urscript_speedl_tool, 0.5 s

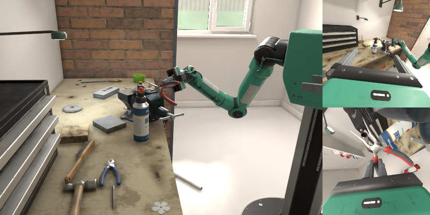R 23 339 1170, -57 2 -82, 37 90 -23, 14. L 389 183 667, -78 7 62, 62 3 78, 110. Camera 557, 1 36 93, 100 -2 0

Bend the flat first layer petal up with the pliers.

speedl(in_tool([0.012, -0.006, 0.000, 0.00, 0.00, 0.00]), a=5) # right
rq_move(255) # right
speedl(in_tool([0.000, 0.000, -0.004, 0.00, 0.00, 0.00]), a=5) # left
rq_move(0) # left
